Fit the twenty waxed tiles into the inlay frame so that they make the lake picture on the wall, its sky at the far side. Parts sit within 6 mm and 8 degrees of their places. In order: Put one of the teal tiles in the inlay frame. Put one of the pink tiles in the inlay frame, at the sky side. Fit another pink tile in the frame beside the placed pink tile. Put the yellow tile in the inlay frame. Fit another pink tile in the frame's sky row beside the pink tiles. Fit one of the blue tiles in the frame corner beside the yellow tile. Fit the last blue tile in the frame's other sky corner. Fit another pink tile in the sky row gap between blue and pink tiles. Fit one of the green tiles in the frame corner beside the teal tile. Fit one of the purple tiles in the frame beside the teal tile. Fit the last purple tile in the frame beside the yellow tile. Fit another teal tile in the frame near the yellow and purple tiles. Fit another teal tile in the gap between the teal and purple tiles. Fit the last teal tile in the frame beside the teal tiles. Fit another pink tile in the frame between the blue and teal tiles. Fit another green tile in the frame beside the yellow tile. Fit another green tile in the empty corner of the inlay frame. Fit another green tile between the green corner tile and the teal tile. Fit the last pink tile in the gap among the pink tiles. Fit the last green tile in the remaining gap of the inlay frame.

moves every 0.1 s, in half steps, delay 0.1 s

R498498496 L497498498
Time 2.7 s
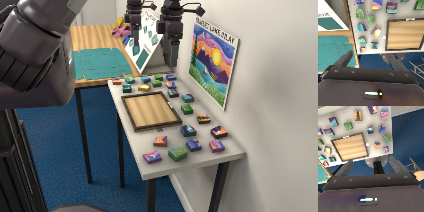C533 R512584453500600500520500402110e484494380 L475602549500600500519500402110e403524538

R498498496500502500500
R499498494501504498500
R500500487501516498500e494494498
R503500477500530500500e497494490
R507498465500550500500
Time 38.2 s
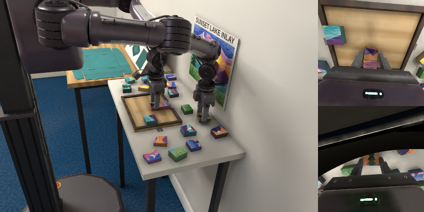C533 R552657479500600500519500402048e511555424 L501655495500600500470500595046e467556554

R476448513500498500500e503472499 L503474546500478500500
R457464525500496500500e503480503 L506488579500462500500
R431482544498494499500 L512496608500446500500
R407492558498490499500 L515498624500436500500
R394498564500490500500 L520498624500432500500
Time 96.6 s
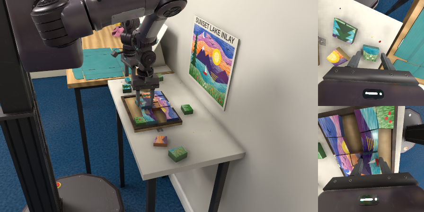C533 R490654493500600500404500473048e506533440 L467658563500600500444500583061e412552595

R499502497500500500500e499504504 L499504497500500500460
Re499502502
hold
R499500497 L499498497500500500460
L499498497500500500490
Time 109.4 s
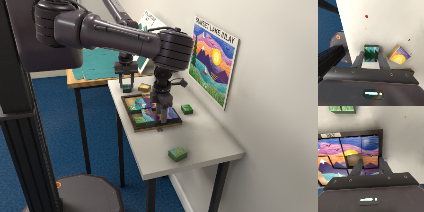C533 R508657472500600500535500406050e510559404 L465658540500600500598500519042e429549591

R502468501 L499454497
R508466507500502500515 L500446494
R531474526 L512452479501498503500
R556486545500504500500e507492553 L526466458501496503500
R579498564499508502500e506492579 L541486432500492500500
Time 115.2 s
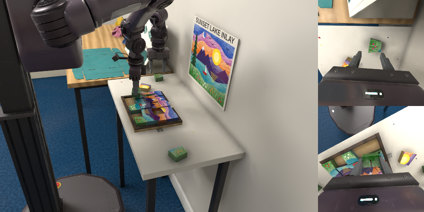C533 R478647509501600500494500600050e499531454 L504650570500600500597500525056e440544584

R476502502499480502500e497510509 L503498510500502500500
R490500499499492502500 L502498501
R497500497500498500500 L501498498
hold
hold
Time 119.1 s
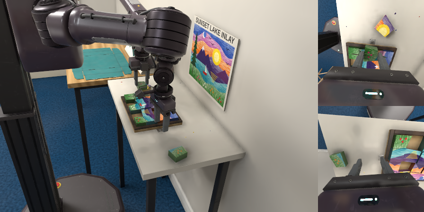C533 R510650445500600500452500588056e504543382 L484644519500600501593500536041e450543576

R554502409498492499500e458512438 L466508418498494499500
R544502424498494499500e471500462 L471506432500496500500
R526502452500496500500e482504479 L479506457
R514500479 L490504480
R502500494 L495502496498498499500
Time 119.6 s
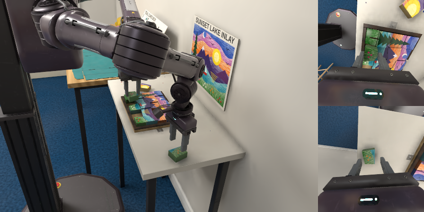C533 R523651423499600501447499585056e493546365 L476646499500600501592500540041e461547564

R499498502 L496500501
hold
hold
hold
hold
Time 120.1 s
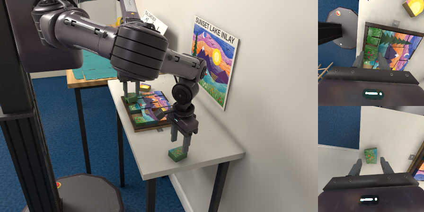C533 R524651422500600500447499584056e492546365 L476647498500600500591500540041e461548564

R497498503 L499500504
hold
hold
L497498501
hold
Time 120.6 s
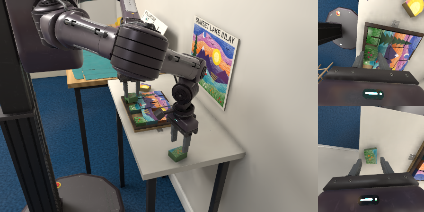C533 R524651422500600500447499585056e492546365 L476647499500600500592500540041e461548564

hold
R497504501 L497506501
R497512501498498499500 L497516503
R497520501 L497524503
R497524501 L499528502
R497520501 L498526499
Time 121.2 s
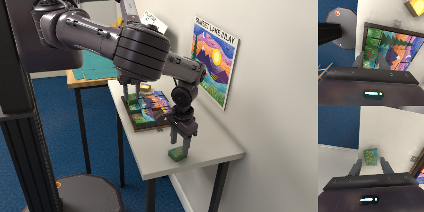C533 R524654422500600500446500584056e493547366 L476651499500600500591500540041e461550564

R497514501501500498460 L496520499500500500514
R497508501501500498460 L497510501500500500507
R497504501500500500460 L497504501
hold
R497498501500500500460
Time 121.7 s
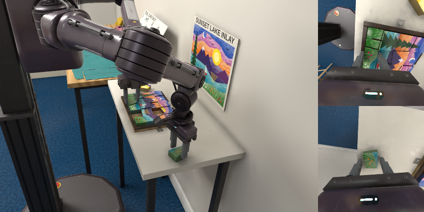C533 R524658422500600500446500584046e494548367 L476655499500600500592500540048e462553563

R498498499500500500460
hold
hold
hold
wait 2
R497484501 L497492501
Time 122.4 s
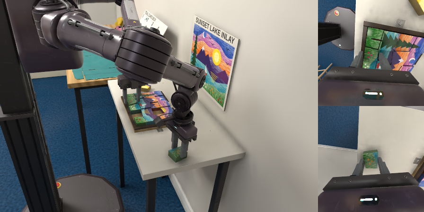C533 R524658422500600500446500584040e494548367 L476655499500600500592500540048e462553563

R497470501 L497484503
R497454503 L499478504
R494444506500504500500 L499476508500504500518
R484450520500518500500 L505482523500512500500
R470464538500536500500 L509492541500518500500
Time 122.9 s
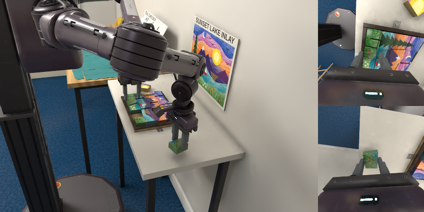C533 R523647423500600500449500586040e492546364 L476650500500600500593500538048e461550564

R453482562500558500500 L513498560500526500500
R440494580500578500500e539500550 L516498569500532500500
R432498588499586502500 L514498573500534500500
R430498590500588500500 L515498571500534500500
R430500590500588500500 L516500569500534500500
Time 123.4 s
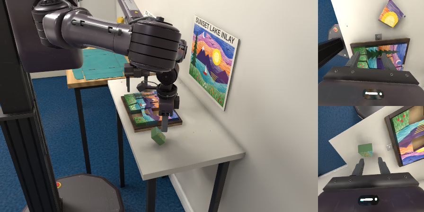C533 R509644442500600500511500599040e499546373 L480650517500600500599500511066e453545574

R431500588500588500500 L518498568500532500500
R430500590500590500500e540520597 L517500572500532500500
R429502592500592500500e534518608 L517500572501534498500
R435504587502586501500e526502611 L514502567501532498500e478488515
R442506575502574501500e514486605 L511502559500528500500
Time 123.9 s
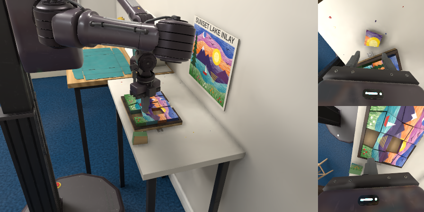C533 R490645467500600500581500558000e510551399 L486650536500600500598500480066e443542582

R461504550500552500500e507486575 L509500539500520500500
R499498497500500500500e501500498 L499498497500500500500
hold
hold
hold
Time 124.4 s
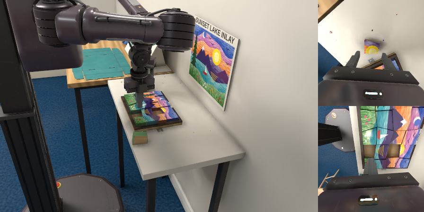C533 R486645473500600500592500540000e512549411 L487650541500600500596500472066e441540583

hold
R497500501500500500540
R498500495496500499540 L499500504
R498502487491502497540e501482526 L499500504500502500500e503502497
R499504472480506491540e500466553 L500500506500506500500
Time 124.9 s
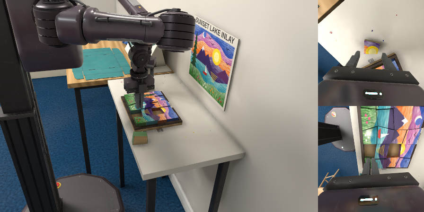C533 R486646473501600498592500540010e512549411 L487650542500600500596500472066e441540584

R500506458469508487540e493456585 L502500511501506498500
R500508447457510483540e483452613 L500500511501504498500
R502510439451512483500e470456627 L500500506500504500500
R502510435449512482500e459472626 L499500504
R502508435449512482500e451488619
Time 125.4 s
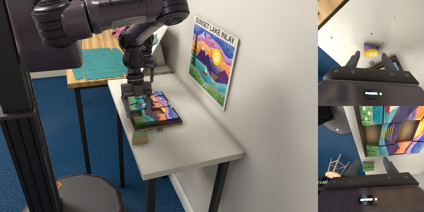C533 R486648460513592462595500532072e508538436 L487651544500600500595500467066e440540584

R503508439454510486500e456512595
R501508449461508490500e462524571
R499506466475506493500e469516551
R500502481487504495500e482508527
Re492506510
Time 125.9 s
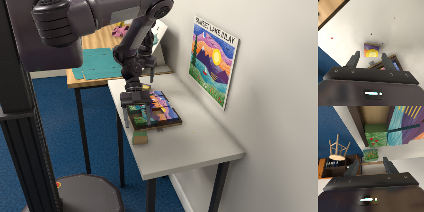C533 R487650447517572432597499524072e497539459 L487651544500600500595500467066e440540584

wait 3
R499500497500500500500
hold
L499498496
hold
hold
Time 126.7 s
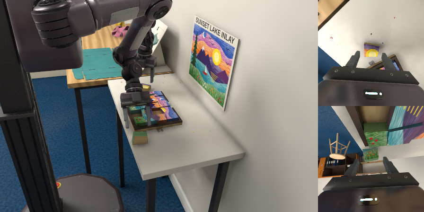C533 R487650447517571431597500524072e497540460 L488651544500600500595500467066e440540584

hold
R501504492 L497506497
R501512485 L497514497
R504518478 L499524497
R506522472500502500500 L501528498
R505520474 L499526497
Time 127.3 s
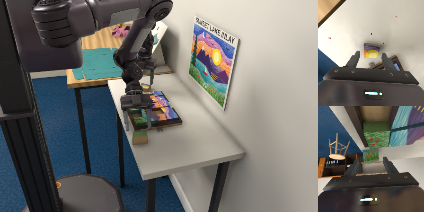C533 R488653444517571431597500524072e497542459 L487654544500600500595500468066e441542583

R502514482500500500460 L499518497500500500460
R500508489500500500460 L497510497500500500460
R499502496500500500460 L497504497501500498460
hold
L501498498500500500460
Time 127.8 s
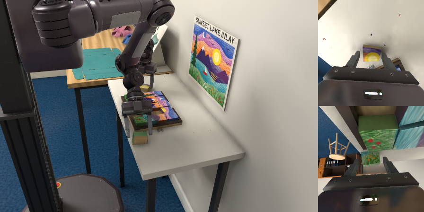C533 R489656440516570431597500523072e499544458 L487659544500600500595500467060e442544583

R499500497502500501460 L501498498500500500490
R499500497502500501490 L499498497500500500490
R499500497500500500490 L498498499502500501490
R499500497500500500490 L498498499
L499498497500500500500
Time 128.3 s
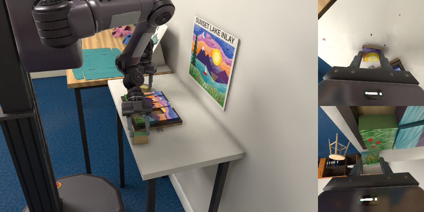C533 R489656440516571431597500523052e499544458 L487659544500600500595500467051e443544583

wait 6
R499502496
R500502494
hold
hold
hold
R499494496
R499488496
R501480496506500500500
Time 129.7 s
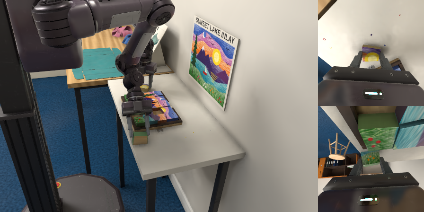C533 R489656440516571431597500523052e499544457 L487659544500600500595500467051e443544583

R503476497516500503500e513454469
R509482493529498508500e529440432
R513490492543496511500e544448382
R513496492552496514500e542458345
R513500492554496515500e526462331
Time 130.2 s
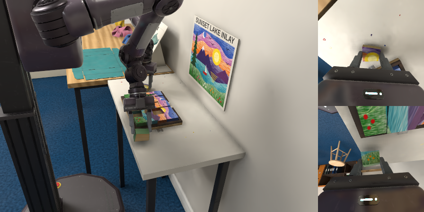C533 R491652439513584448597500525052e505532441 L487659544500600500594500467051e443544583

R511500493550496514500e507470337
R510498495545496512500e491488340 L498498499
R510498497543498511500e475518321
R508500496542498513500e454544314
R509500493542496513500e433556332
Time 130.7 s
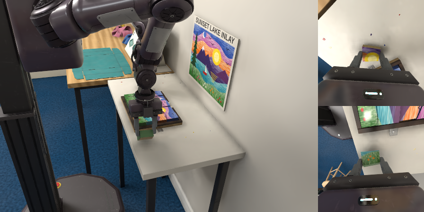C533 R494651438502600491596500528052e506528395 L488659544500600500595500467051e443544583

R511502493544496514500e415562351
R512506496552496516500e400570369
R512512496557494518500e403570397
R511518493557494518500e427560438
R510518495553496517500e461542473
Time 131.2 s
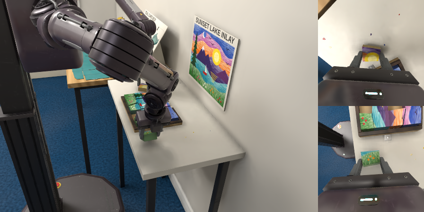C533 R498653437487592536595501533052e483545356 L488659544500600500595500467051e443544583

R507516498543496515500e492526497
R503516499532496511500e510518508
R498512499519498507500e508514507
R497504501
R497500501
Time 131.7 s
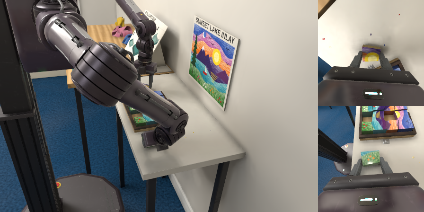C533 R500658436474571566593500536052e478552353 L488659544500600500595500467051e443544583

hold
hold
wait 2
R497498501
R497498503
hold
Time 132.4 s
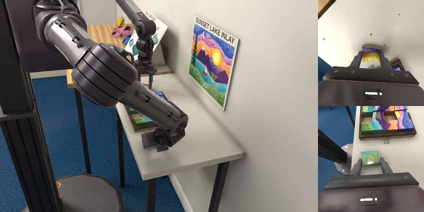C533 R500658436475571566593500536052e478553353 L488659544500600500595500467051e443544583

R497498503
hold
hold
R498500499
R498504499
R497504501e501508503
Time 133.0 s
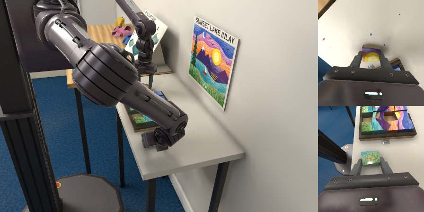C533 R500658436475571566593500536052e478553353 L488659544500600500595500467051e443544583

R497502501500500500516
R498500499
hold
hold
hold
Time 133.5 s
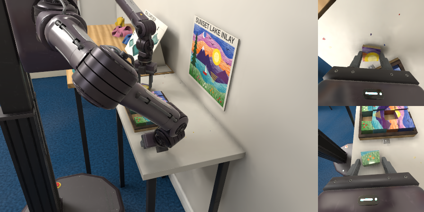C533 R500659436474571566593500536068e478554353 L488659544500600500595500467051e443544583

hold
R497488501 L497486501
R497474501501500498500 L497470501
R497464501499498497500 L498454499
R496460501492492497488 L498446495500496500500
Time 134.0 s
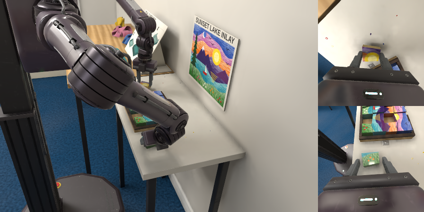C533 R500656436475571566593500536068e477553352 L488655544500600500595500467051e442543583

R497470501484476492500 L503450480500478500500
R497484503475458487500e546498531 L510464461500456500500
R498494506469442479500 L519484435500430500500
R496500505465430473500 L525496413500408500500
R499500504466424465500 L527498401500396500500
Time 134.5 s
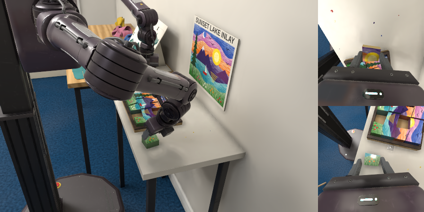C533 R499651437467586539574499567056e483551356 L491645532500600501600500509051e444540581

R497498503470422458500 L528498397498392499500
R495498502479424457500e548476557 L526498397499390497500e561534435
R493498502485424459500 L524498398501390498500e561530424
R495498502493424466500 L526500397500390500500e555518418
R497500503499426474500 L527504399498392499500e550510414
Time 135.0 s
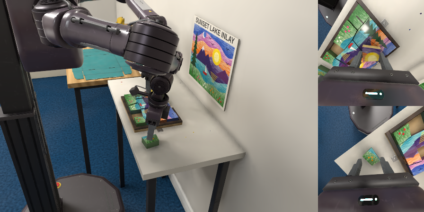C533 R499651438490599502510499600056e498546371 L499645504500600500544500590051e461549564

R499500504502432484500 L525506407499400497500e544494414
R497498503501444492500 L521506423501416498500e535490419
R497498503501464498500 L513502452500444500500e521498446
R497498503500480500500 L505500479498472499500
L500500494498488499500
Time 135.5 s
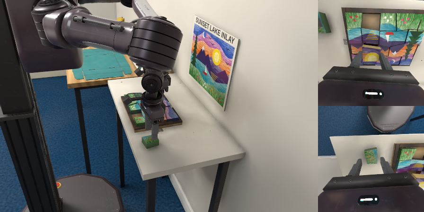C533 R499651438500600500460500592056e499545374 L505647483500600501472499596051e471549543

hold
hold
hold
hold
hold
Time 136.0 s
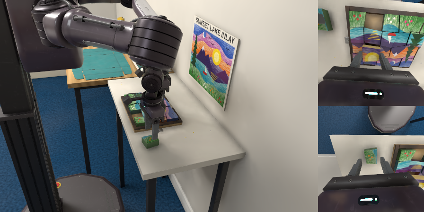C533 R499651438500600500458500591056e499545374 L505647483500600500469500595051e471549542

L496498505
hold
hold
hold
R497504501 L497508503501502498500
